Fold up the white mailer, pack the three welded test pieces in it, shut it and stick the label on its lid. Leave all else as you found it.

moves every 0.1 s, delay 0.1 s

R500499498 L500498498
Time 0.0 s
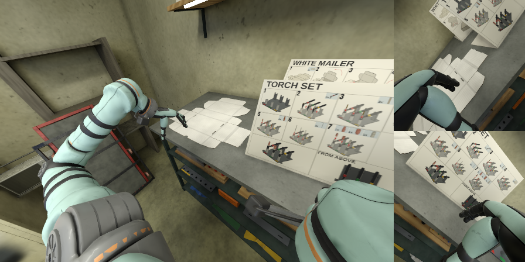C536 R540573273500600500576500565080t513490603i518589604m503590605e587510225 L468567348500600500424500435081t513510603i518411604m503411605e392561309 E550529

E493500
E474499
R500498499 E445498
E414497
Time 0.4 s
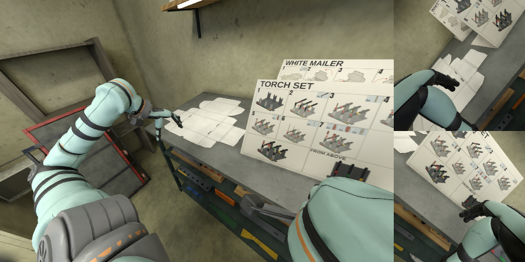C536 R538573275500600499572501569080t513490603i518589604m503590605e587510230 L461567346500600500428500431081t513510603i518411604m503411605e388561303 E547529

E386496
E364495
E348495
E340495
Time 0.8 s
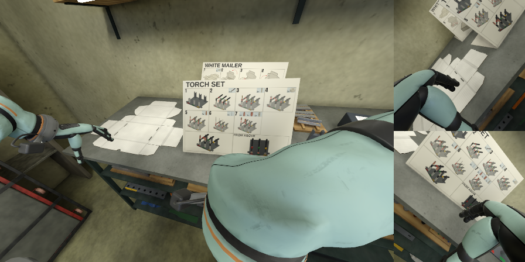C539 R511572287500600499531501595080t513490603i518589604m503590605e576509271 L410566313500600500469500405081t513510603i518411604m503411605e366560240 E518528

E342495
E352495
E369495
R501499499 E394496
